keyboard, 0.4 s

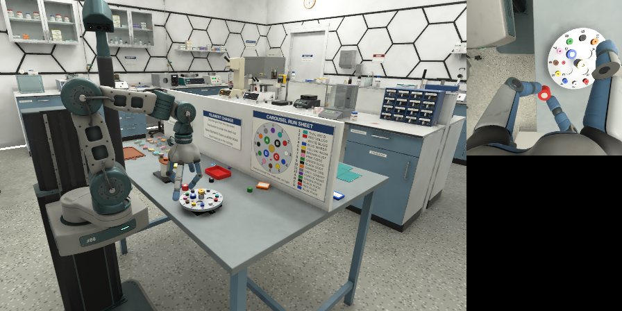R -165 419 882, -1 100 0, 100 1 -8, 20, tips 0 -19 157, 117 0 144, 0 19 157, -117 0 144. Base. Camera 1407, 1 33 94, 100 -2 0

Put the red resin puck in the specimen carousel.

> d36 f64 w51 x15
